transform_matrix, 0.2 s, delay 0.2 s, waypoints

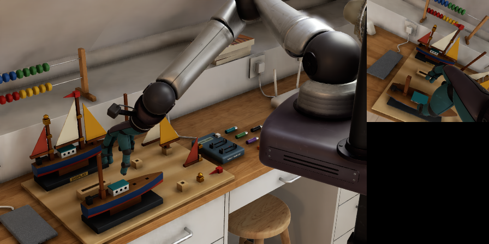R 552 123 160, 4 27 -96, 94 -34 -5, 62, tips 15 8 124, 23 85 125, 6 85 125, -10 40 66, -21 39 60. Base. Camera -260 1064 891, 48 -75 -45, -84 -54 -1
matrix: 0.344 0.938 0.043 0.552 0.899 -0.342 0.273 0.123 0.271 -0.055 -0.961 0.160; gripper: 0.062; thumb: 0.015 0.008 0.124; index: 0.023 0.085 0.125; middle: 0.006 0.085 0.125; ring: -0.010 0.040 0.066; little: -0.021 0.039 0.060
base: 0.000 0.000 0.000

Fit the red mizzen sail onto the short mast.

matrix: 0.322 0.943 0.086 0.530 0.874 -0.331 0.355 0.026 0.363 -0.039 -0.931 0.150; gripper: 0.030; thumb: 0.015 0.024 0.124; index: 0.023 0.067 0.125; middle: 0.006 0.067 0.125
base: 0.000 0.001 0.000
